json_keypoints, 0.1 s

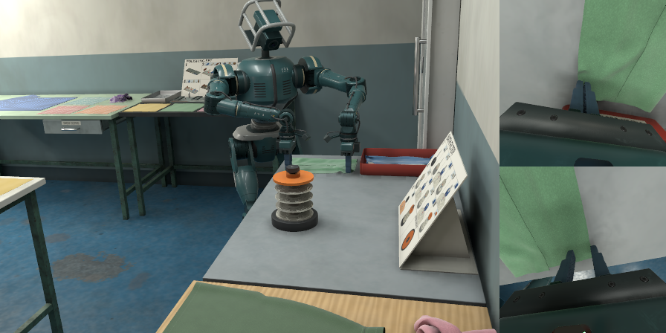R 480 -58 22, 0 0 -100, 86 -50 0, 30. L 597 155 14, 0 0 -100, -86 52 0, 2. Base. Camera 2468 -714 712, -92 23 -31, 26 96 -6
{"right": {"points": [480.2, -57.9, 142.0, 458.8, -45.5, 22.0, 502.0, -70.7, 22.1]}, "left": {"points": [597.0, 155.7, 133.6, 587.9, 161.0, 13.6, 606.8, 149.6, 13.6]}, "base": [0.0, 0.0, 0.000]}

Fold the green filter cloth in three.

{"right": {"points": [482.4, -57.4, 136.0, 460.8, -45.1, 16.0, 504.0, -70.3, 16.1]}, "left": {"points": [597.0, 156.3, 131.6, 587.3, 162.0, 11.6, 607.0, 150.1, 11.6]}, "base": [0.0, 0.1, 0.000]}
